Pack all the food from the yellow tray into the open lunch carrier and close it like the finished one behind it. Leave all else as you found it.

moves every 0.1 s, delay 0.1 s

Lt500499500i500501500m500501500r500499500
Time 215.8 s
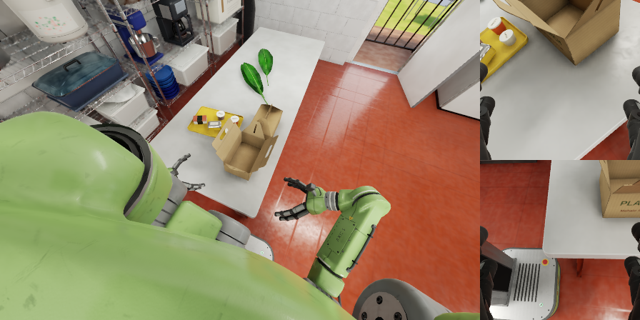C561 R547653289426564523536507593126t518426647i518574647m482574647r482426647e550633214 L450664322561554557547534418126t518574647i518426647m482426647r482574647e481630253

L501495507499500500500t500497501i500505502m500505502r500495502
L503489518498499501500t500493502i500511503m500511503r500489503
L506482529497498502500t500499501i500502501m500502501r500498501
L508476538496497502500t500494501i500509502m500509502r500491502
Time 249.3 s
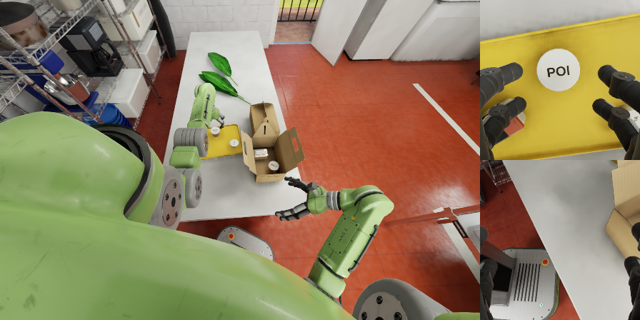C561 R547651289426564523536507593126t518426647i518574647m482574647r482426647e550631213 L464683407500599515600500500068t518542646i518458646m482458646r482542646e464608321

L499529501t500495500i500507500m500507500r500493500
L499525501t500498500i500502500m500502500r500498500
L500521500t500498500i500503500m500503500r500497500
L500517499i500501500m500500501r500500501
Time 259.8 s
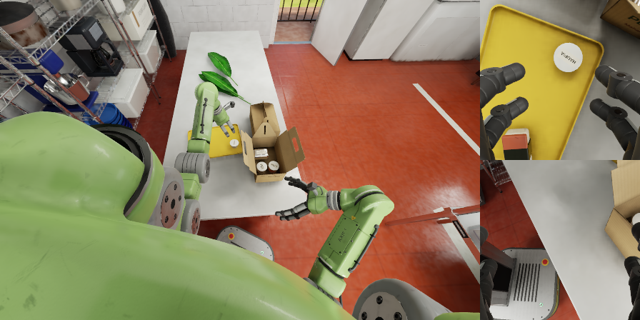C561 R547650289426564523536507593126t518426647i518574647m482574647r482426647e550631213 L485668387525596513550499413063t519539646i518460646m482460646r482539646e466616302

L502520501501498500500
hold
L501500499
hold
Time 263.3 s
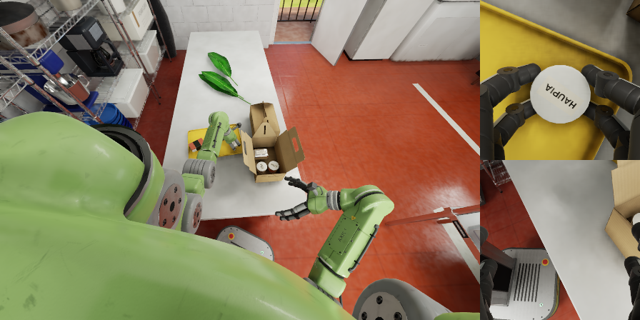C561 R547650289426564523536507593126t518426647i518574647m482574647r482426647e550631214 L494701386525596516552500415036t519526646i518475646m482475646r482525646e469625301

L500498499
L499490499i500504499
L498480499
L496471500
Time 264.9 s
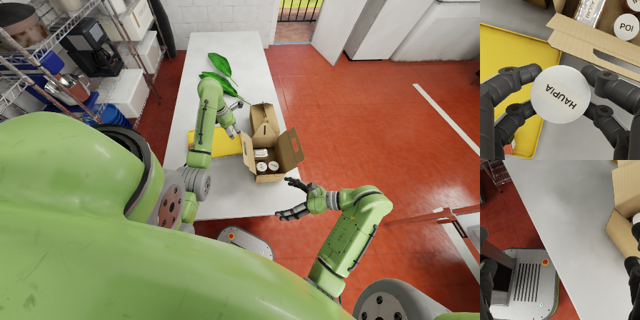C561 R547651289426564523536507593126t518426647i518574647m482574647r482426647e550632214 L496647367527596513541501409034t519526646i518476646m482476646r482525646e468613287

L541487466499510500500e509501490
L545498470499509500500e510503492
Re500499500 L547507474499509500500r500492497e510505494
L547517478499509500500e511507496
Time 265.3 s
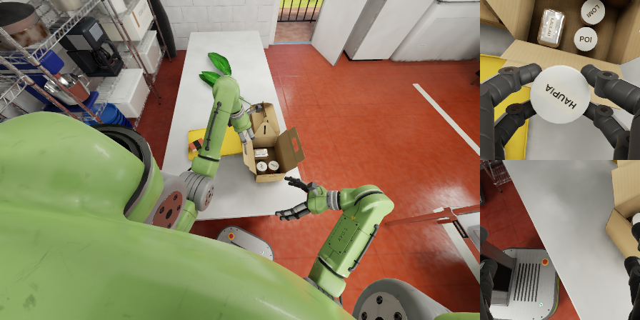C561 R547651289426564523536507593126t518426647i518574647m482574647r482426647e550631214 L513640354527596509529501404034t519526646i518476646m482476646r482525646e472611282

L545524484499508499500
L541532490499507499500r500492498
L538537495500506499500
L535540499501506499500
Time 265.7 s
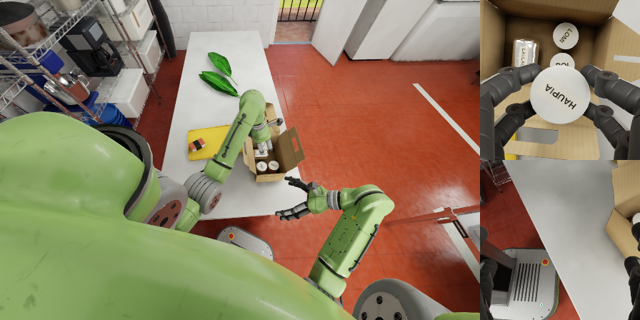C561 R547650289426564523536507593126t518426647i518574647m482574647r482426647e550631214 L532650347528596505517500401034t519526646i518476646m482476646r482524646e477615282

L532541501501505499500
L527536502500504499500
L520528502500503499500
L511515501501502499500
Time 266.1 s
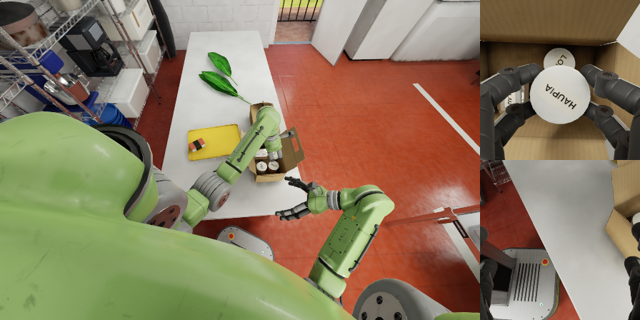C561 R546650289426564523536507593126t518426647i518574647m482574647r482426647e550631214 L546666347528596502510500400034t519526646i518476646m482476646r482524646e482620285

hold
Lt500498500i500504499m500505499r500494499
Lt500499500i500503499m500504499r500495499
hold
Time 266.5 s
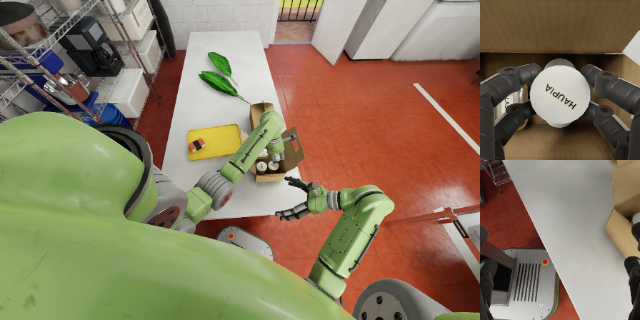C561 R546650289426564523536507593126t518426647i518574647m482574647r482426647e550631214 L549670347529596502508500400034t519526646i518476646m482476646r482525646e484621286

hold
L499500500
hold
hold
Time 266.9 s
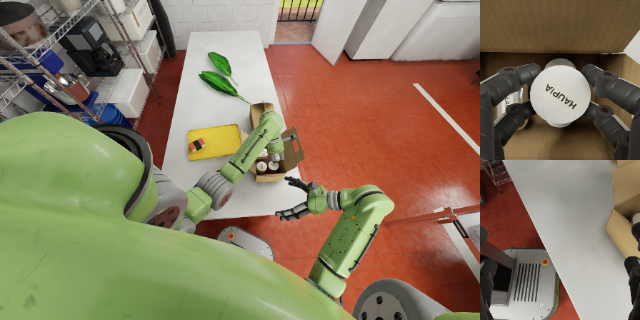C561 R546650289426564523536507593126t518426647i518574647m482574647r482426647e550631214 L549671348529596503508500400035t519526646i518475646m482475646r482525646e483621286

hold
L499507499500499500500
L499517499
L499527499
L499532500
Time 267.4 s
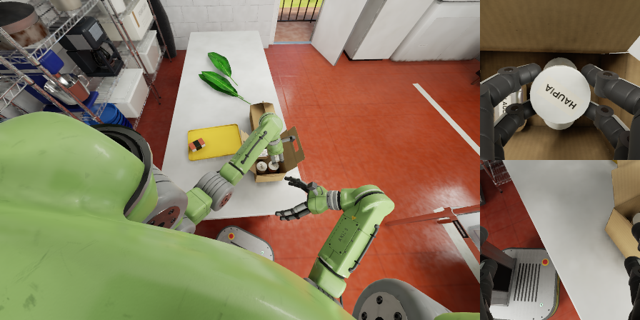C561 R546650289426564523536507593126t518426647i518574647m482574647r482426647e550631214 L549674348529596503509500400035t519526646i518475646m482475646r482525646e483622286

L499530499
L499524499t500497499i500504499m500506498r500493498
L500517499500499499500i500505499m500507498r500492498
L499514499m500505499r500494498
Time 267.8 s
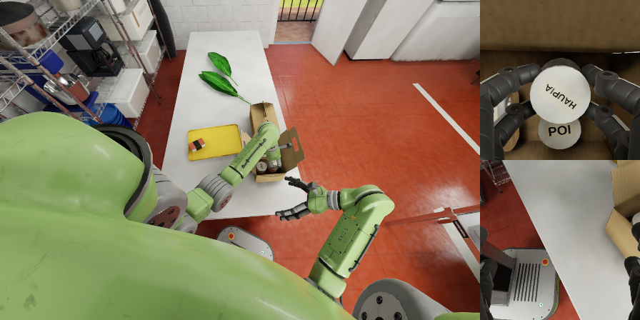C561 R546650289426564523536507593126t518426647i518574647m482574647r482426647e550631214 L549686348529596502509500400035t519526646i518475646m482475646r482525646e483626285

L499508499500500500500t500499500i500501500m500502500r500498500
Lt500501500i500499500m500499500r500501500
Lt500502500i500498500m500499500r500502500
Lt500503500i500498500m500498500r500502500
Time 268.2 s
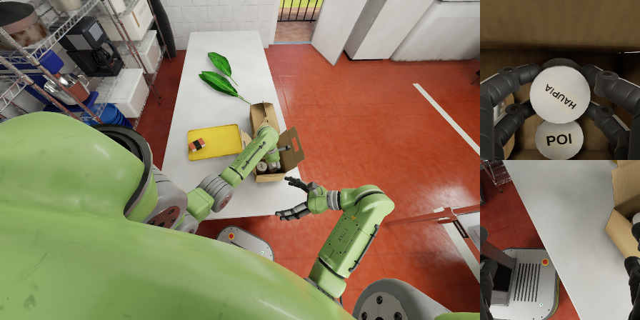C561 R546650289426564523536507593126t518426647i518574647m482574647r482426647e550631214 L549691348529596502509499400036t519526646i518475646m482475646r482526646e483627285

Lt500503500i500498500m500497500r500503500
Lt500506500i500494500m500493500r500506500
Li500493500m500493500r500506500
Lr500505500
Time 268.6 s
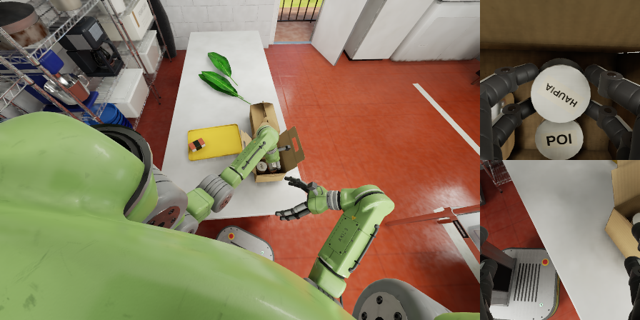C561 R546650289426564523536507593126t518426647i518574647m482574647r482426647e550631214 L549691348529596502509500400043t519531646i518471646m482471646r482529646e483627285

Lt500502501
hold
Li500499501
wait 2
L499492499
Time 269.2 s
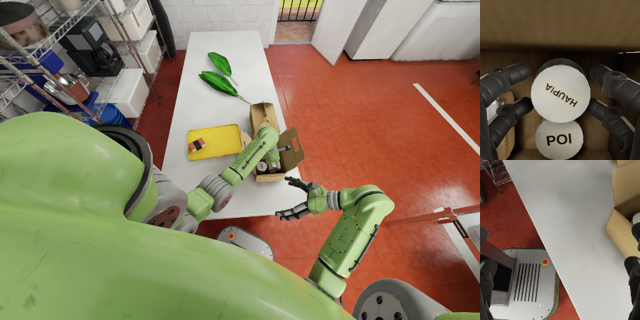C561 R546650289426564523536507593126t518426647i518574647m482574647r482426647e550631214 L549691348529596502509500400054t519535647i518465647m482466646r482534646e483627285

L499482499
L498467500
L495457500m500499501r500501501
L487452503503498499500
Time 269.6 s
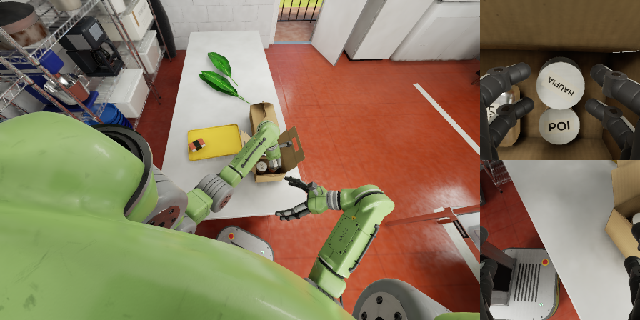C561 R546650289426564523536507593126t518426647i518574647m482574647r482426647e550631214 L548681348529596503509500400053t519535647i518465647m482466646r482534646e483625285

L477453505505497498500t500501500i500499500m500499500r500501500
L471454507506496498500
L467457508506495498500m500499500r500501500
L464460510507495498500
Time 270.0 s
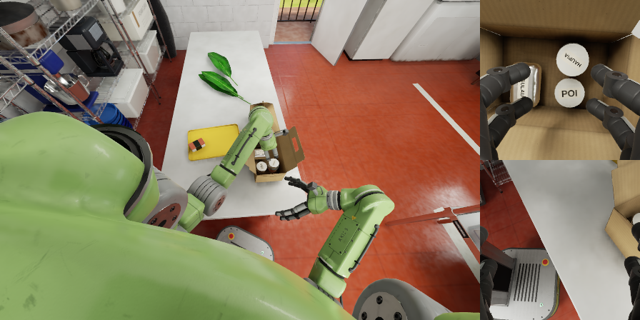C561 R546650289426564523536507593126t518426647i518574647m482574647r482426647e550631214 L540663350531594510513506401054t519535647i518465647m482465647r482535647e478621281

L463462510507495498500t500501500i500499500m500498500r500501500
L460466511507495498500m500499500r500501500
L456470512506495499500t500502500i500498500m500498500r500502500
L500499499500500500500
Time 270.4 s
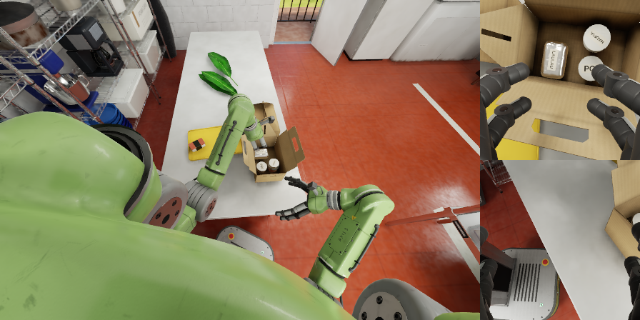C561 R547650289426564523536507593126t518426647i518574647m482574647r482426647e550631214 L522646356534591524522517404056t519536647i518464647m482464647r482536647e472618277

hold
hold
hold
hold
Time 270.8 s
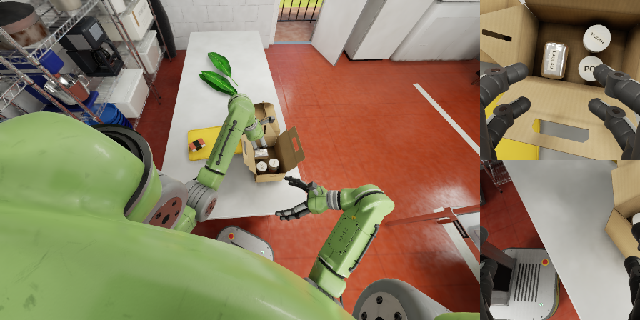C561 R546650289426564523536507593126t518426647i518574647m482574647r482426647e550631214 L525647355534592522521516404058t519537647i518463647m482463647r482537647e472618277

R500499500 L496500499
R505498506498504498500t500502501i500497501m500497501r500503501 L486499503500499500500
R511498513496508497500t500508503i500488504m500488504r500512504e505499507 L475499507500497501500i500499500
R516497519495512495500t500504500i500496500m500496500r500504500 L463499511500496502500
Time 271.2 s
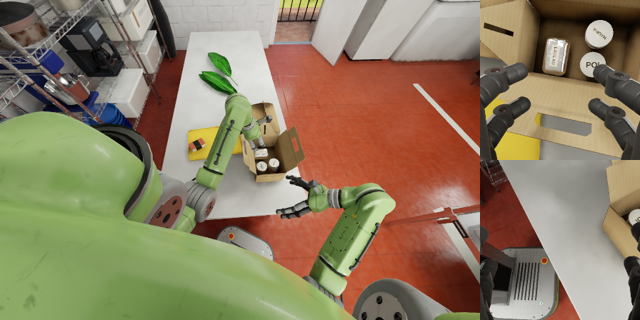C561 R548650291428565525539509592126t518427647i518572647m482572647r482428647e551631215 L521647356533592522522515404059t519537647i518463647m482463647r482537647e471618277

R520496524494514494500t500502499i500499499m500499499r500501499 L454499514499496502500t500501500m500499500r500501500e493500503
R521496526493515493500t500500498i500501498m500501498r500499498 L450499515499495503500i500499500
R522495527493515493500t500502499i500499499m500499499r500501499 L450498515499493504500t500502500i500498500m500498500r500502500
R522494527494516493500t500504499i500497499m500497499r500503499 L450499514499492504500
